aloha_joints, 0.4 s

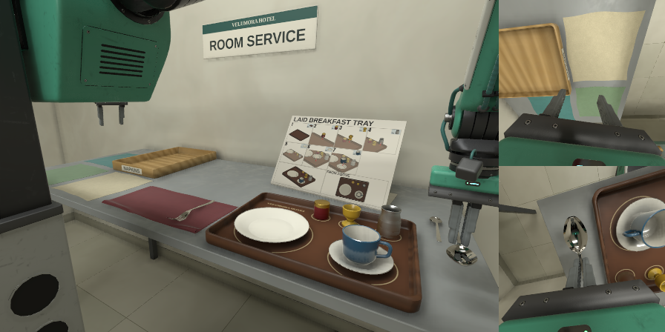R joints 24 102 -74 99 -85 40 1, 290 -685 97, 1 -2 -100, 7 100 -1, 6. L joints 70 87 -86 136 -114 88 -54, 371 432 243, 6 25 -97, -96 26 0, 62. Torso joints 788. Base. Camera -258 -571 335, 84 49 -25, 50 -86 0
[1.213, 1.521, -1.494, 2.379, -1.997, 1.544, -0.938, 0.57, 0.426, 1.779, -1.296, 1.729, -1.488, 0.690, 0.022, 0.05, 0.788, 0.000, 0.000, 0.000]

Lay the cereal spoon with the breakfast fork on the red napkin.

[1.214, 1.520, -1.494, 2.378, -1.996, 1.544, -0.939, 0.57, 0.460, 1.833, -1.278, 1.950, -1.659, 0.738, 0.268, 0.05, 0.788, 0.000, 0.000, 0.000]
